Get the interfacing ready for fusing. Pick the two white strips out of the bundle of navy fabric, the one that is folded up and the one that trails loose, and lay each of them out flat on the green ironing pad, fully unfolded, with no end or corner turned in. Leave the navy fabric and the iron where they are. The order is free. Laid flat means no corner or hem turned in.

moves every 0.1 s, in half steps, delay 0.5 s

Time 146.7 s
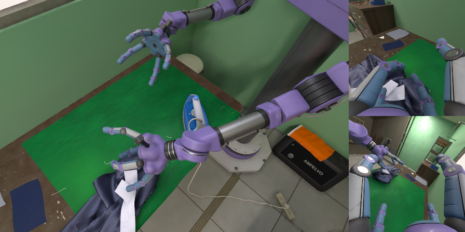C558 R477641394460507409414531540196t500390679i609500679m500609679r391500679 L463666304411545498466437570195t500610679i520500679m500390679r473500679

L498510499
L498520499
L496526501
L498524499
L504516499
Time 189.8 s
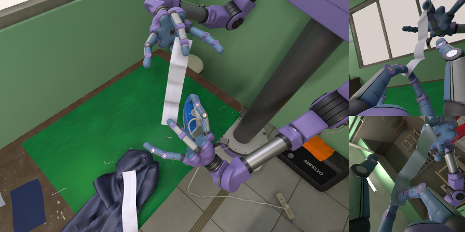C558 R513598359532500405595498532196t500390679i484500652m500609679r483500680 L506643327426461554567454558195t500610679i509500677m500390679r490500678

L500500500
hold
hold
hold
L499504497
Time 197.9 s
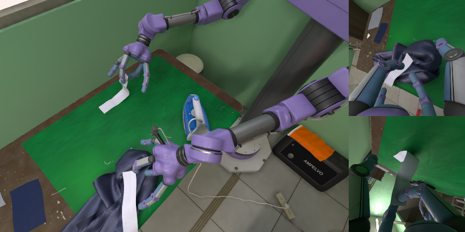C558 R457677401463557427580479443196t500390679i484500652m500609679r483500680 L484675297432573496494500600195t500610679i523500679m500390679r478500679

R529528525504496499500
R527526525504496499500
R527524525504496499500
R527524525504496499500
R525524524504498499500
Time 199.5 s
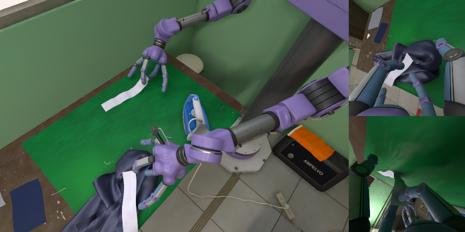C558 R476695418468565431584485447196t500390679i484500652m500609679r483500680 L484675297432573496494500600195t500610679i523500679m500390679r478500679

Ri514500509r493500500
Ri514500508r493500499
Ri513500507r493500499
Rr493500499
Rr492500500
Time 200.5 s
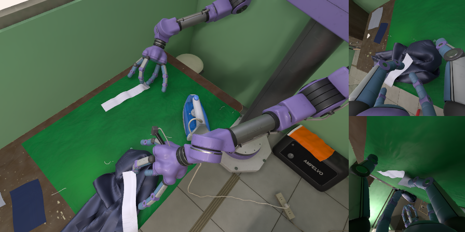C558 R476695418468565431584485447196t500390679i519500678m500609679r464500678 L484675297432573496494500600195t500610679i523500679m500390679r478500679

R525500520
R525500520
R522498521
R524498521
R524500521
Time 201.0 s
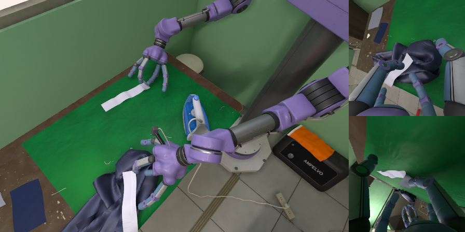C558 R477695419468565431584485447196t500390679i519500679m500609679r453500679 L484675297432573496494500600195t500610679i523500679m500390679r478500679

R522498521
R523490519
R523476519
R516456514
R508438507
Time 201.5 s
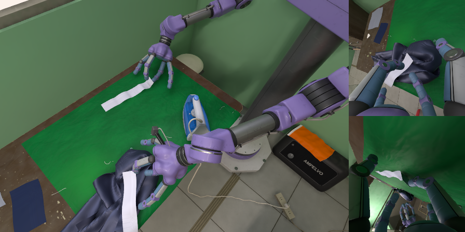C558 R484695425468565431583485447196t500390679i519500679m500609679r453500679 L484675297432573496494500600195t500610679i523500679m500390679r478500679

R504430501
R502430501
R501440503
R502454501
R502474501
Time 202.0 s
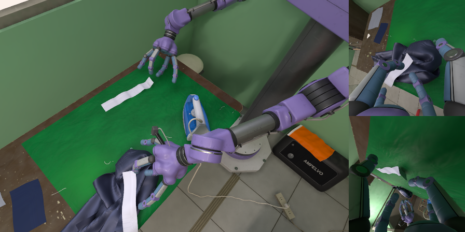C558 R489688429468565431583485447196t500390679i520500679m500609679r453500679 L484675297432573496494500600195t500610679i523500679m500390679r478500679

hold
hold
hold
R494504494508502495500
R485510488517506489500
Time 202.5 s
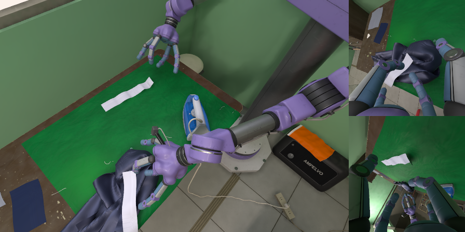C558 R489673430468565431583485447196t500390679i520500679m500609679r453500679 L484675297432573496494500600195t500610679i523500679m500390679r478500679

R479514482524510485500
R477518481528512482500
R473518480530514481500
R473520480531514479500
R473518480531512479500
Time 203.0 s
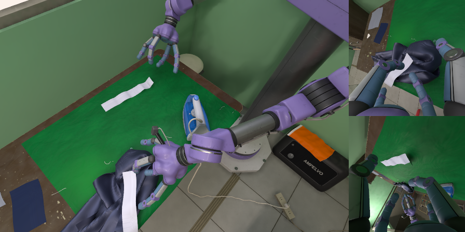C558 R489673429469568434583485446196t500390679i520500679m500609679r453500679 L484675297432573496494500600195t500610679i523500679m500390679r478500679

R474518478532512482500
R474520478532512482500
R474520478533514480500
R474520478531514479500
R477520477530512481500
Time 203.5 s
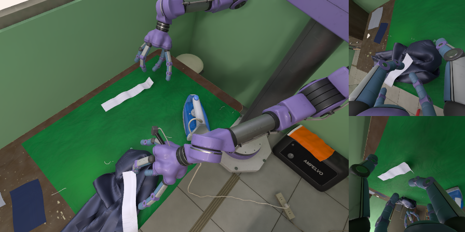C558 R482679425476587456573486433196t500390679i520500679m500609679r453500679 L484675297432573496494500600195t500610679i523500679m500390679r478500679

R480528480528510482500
R484534486524508485500
R494536494515506493500
R501534498507502498500
R505532504
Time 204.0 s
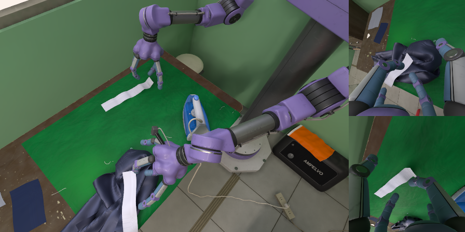C558 R476684421489598483563494423196t500390679i520500679m500609679r453500679 L484675297432573496494500600195t500610679i523500679m500390679r478500679

R507528505
R510524508
R512520509
R510516508
R509516505
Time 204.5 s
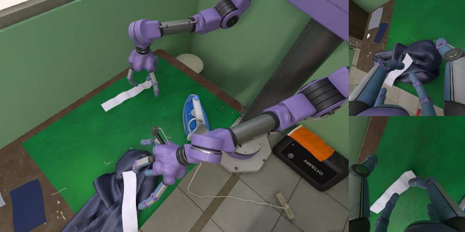C558 R474693419498600498559500419196t500390679i520500679m500609679r453500679 L484675297432573496494500600195t500610679i523500679m500390679r478500679

R505516504
R503514503
hold
hold
hold
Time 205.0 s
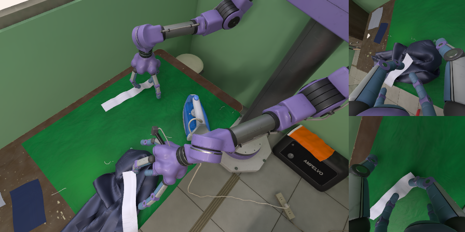C558 R476698421497600498559500419196t500390679i520500679m500609679r453500679 L484675297432573496494500600195t500610679i523500679m500390679r478500679

R501488498
R500472500
R500458500
R500454500
R498452499
R498452499
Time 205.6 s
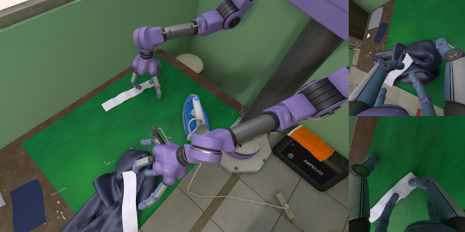C558 R477700421497600498559500419196t500390679i519500678m500609679r453500679 L484675297432573496494500600195t500610679i523500679m500390679r478500679

R498458499
R500466500
R500480500
R499494502
hold
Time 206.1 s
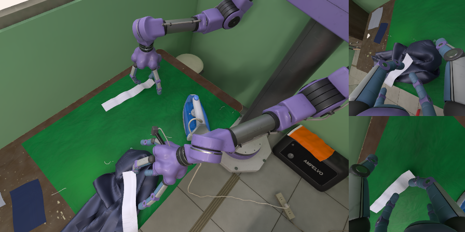C558 R477689421497600498559500419196t500390679i519500679m500609679r453500679 L484675297432573496494500600195t500610679i523500679m500390679r478500679

hold
Rr507500501
hold
Rr507500501
Rr507500501
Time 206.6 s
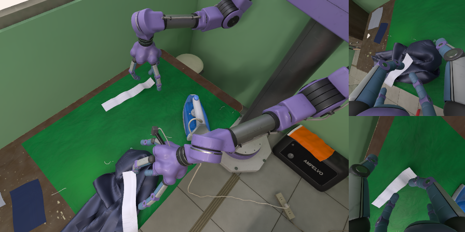C558 R477683421497600498559500419196t500390679i519500679m500609679r453500679 L484675297432573496494500600195t500610679i523500679m500390679r478500679

Rr507500501
Rr507500501
Rr507500501
Rr507500500
Rr509500499
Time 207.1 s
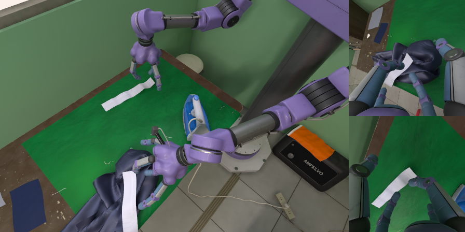C558 R477683421497600498559500419196t500390679i519500679m500609679r459500680 L484675297432573496494500600195t500610679i523500679m500390679r478500679

Rr510500498
Rr510500497
hold
R500502500r504500499
R501516498
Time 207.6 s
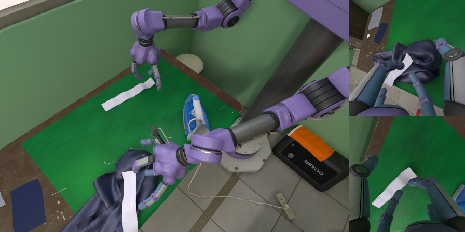C558 R477683421497600498559500419196t500390679i519500679m500609679r469500682 L484675297432573496494500600195t500610679i523500679m500390679r478500679

R499530497501500498500
R498540499
R496540499503500499500
R500542500
R499538497501500498500
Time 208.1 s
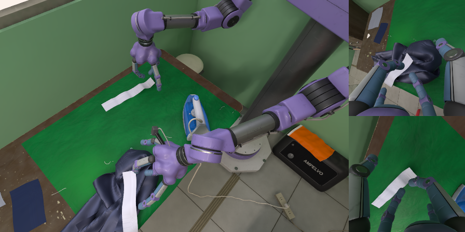C558 R477684421497600498559500419196t500390679i519500679m500609679r480500679 L484675297432573496494500600195t500610679i523500679m500390679r478500679

R502530501
R502522501
R503518503
R503516503
R503514503
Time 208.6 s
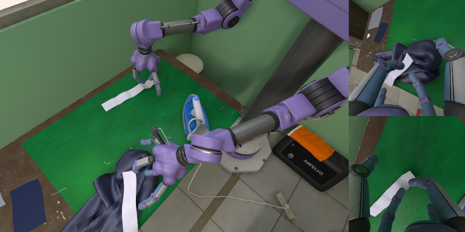C558 R477694421499600499559500419196t500390679i520500679m500609679r480500679 L484675297432573496494500600195t500610679i523500679m500390679r478500679

R502512501
R500508500
hold
hold
R502492501
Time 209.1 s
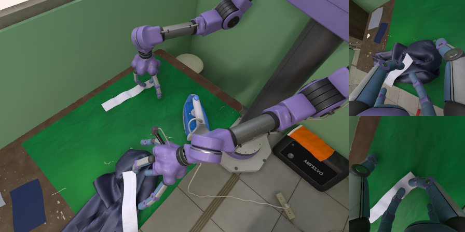C558 R477700421500600499559500419196t500390679i520500679m500609679r480500679 L484675297432573496494500600195t500610679i523500679m500390679r478500679

R502476501
R500460500
R500452500
R499448502
R500450500
R500458500
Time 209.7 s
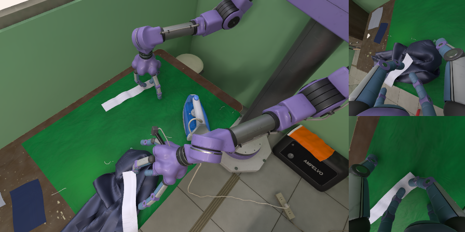C558 R477699421500600499559500419196t500390679i520500679m500609679r481500679 L484675297432573496494500600195t500610679i523500679m500390679r478500679

R500468500
R499482502
hold
hold
hold
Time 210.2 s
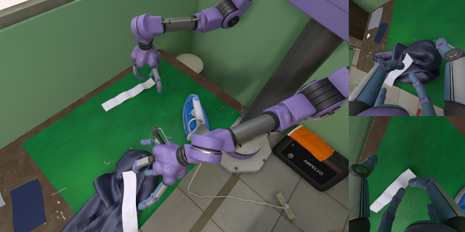C558 R478687421499600499559500419196t500390679i520500679m500609679r481500679 L484675297432573496494500600195t500610679i523500679m500390679r478500679

L492514499501496503500
L482526498502492505500
L477532498502490505500
L477530498502490505500
L484530498501494504500
L486528497501496504500
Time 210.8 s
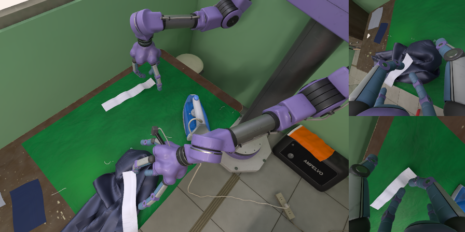C558 R477683421500600499559500419196t500390679i520500679m500609679r481500679 L484675297432573496494500600195t500610679i523500679m500390679r478500679

L490528498
L490526498
L490524498
L488518498
L485514499
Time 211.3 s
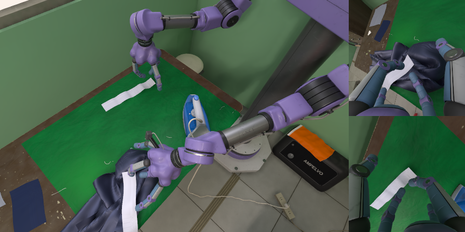C558 R477683421500600499559500419196t500390679i520500679m500609679r481500679 L479682297429570492487498599195t500610679i523500679m500390679r478500679

L485510499
L489506500
hold
hold
hold
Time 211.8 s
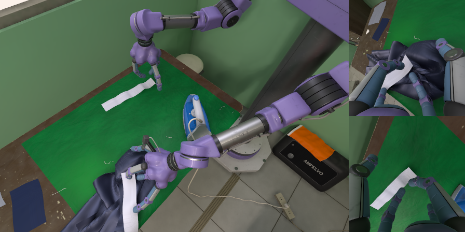C558 R477683421500600499559500419196t500390679i520500679m500609679r481500679 L476689296428569492486497599195t500610679i523500679m500390679r478500679

hold
hold
hold
hold
L508490501
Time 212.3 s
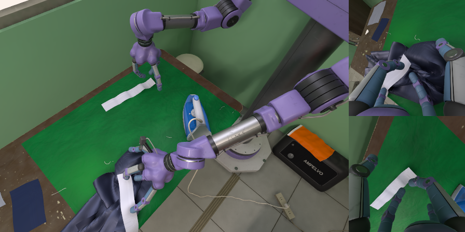C558 R477683421500600499559500419196t500390679i520500679m500609679r481500679 L473690296428569492486497599195t500610679i523500679m500390679r478500679

L516480502
L520470503502498501500
L515464505505496504500
L503462510514492507500
L488464515523488513500
L476466515527486514500
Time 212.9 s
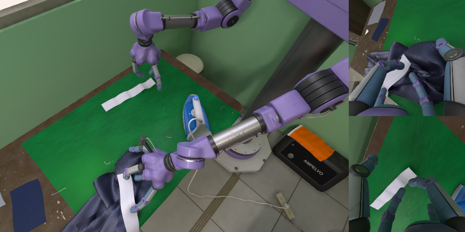C558 R477684421500600499559500419196t500390679i520500679m500609679r481500679 L474689296428569492486497599195t500610679i523500679m500390679r478500679

L473470516529486515500
L471468515529486515500
L473472516529486515500
L473472516528486517500
L473472516526486516500
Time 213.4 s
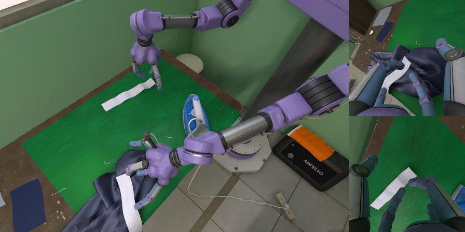C558 R477683421500600499559500419196t500390679i520500679m500609679r481500679 L476680298425566494481487597195t500610679i523500679m500390679r478500679

L473470516527486514500
L473470516527488514500
L477476515523488513500
L483482511517490511500
L491490507511496506500
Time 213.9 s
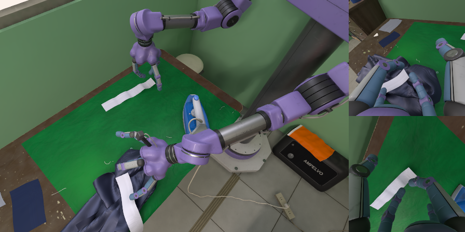C558 R477683421500600499559500419196t500390679i520500679m500609679r481500679 L468672303417556500472459587195t500610679i523500679m500390679r478500679

hold
L500500500500500500500
hold
hold
L499514496499498502500
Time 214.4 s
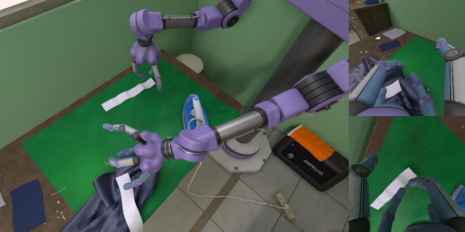C558 R477683421500600499559500419196t500390679i520500679m500609679r481500679 L462665307411546501469438572195t500610679i523500679m500390679r478500679

L498526493499496504500
L497534490501496504500
L496534492501496504500
L498534493499496502500
L499528497499496502500
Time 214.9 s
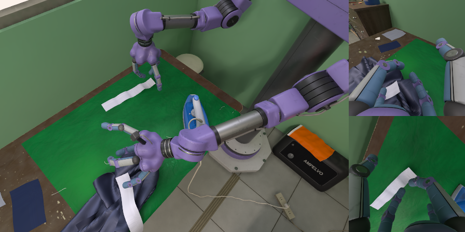C558 R477683421500600499559500419196t500390679i520500679m500609679r481500679 L461664307411545502469437571195t500610679i523500679m500390679r478500679

L499522497
L500518500500500500500
L501508509501502496500
L507502515501504492500
L513498511500500489500
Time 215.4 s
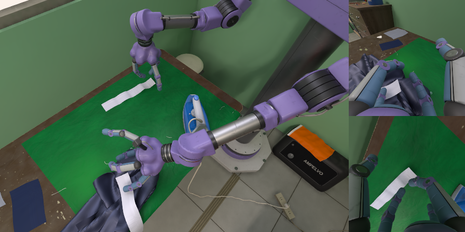C558 R477683421500600499559500419196t500390679i520500679m500609679r481500679 L461672305410543499469436570195t500610679i523500679m500390679r478500679

L520500509498498487500
L522498516499500485500
L523498519501502485500
L523500519501500485500
L522502521500500483500
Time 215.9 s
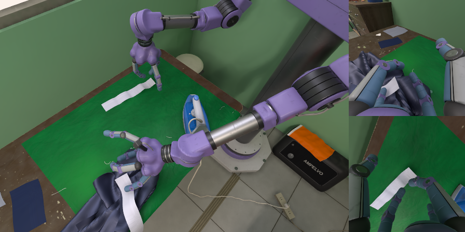C558 R477683421500600499559500419196t500390679i520500679m500609679r481500679 L461676306410544499468436570195t500610679i523500679m500390679r478500679

L520500522499502485500
L512500513502502490500
L505502504501500496500
hold
hold
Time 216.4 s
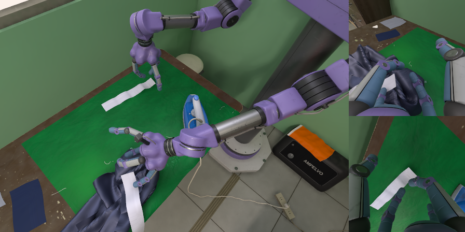C558 R477683421500600499559500419196t500390679i520500679m500609679r481500679 L467676310417555499460441570195t500610679i523500679m500390679r478500679

L500500500
hold
L502496501
L502482501
L508474496498500499500
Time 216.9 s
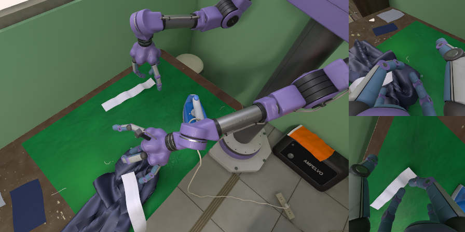C558 R477683421500600499559500419196t500390679i520500679m500609679r481500679 L470676313421561500456444570195t500610679i523500679m500390679r478500679

L517474483494500498500
L528488463489500496500
L534508440482502496500
L541526428479502494500
L542532424479500494500
L542530424478500496500
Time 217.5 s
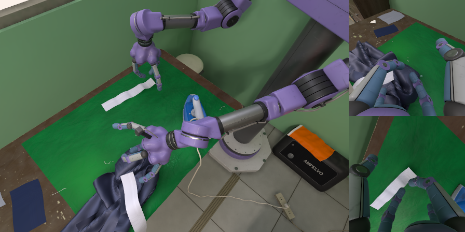C558 R477683421500600499559500419196t500390679i520500679m500609679r481500679 L471673313421562499456445571195t500610679i523500679m500390679r478500679

L543530422476500496500
L542532424477500494500
L537530433481500495500
L527530448484500496500
L512530468
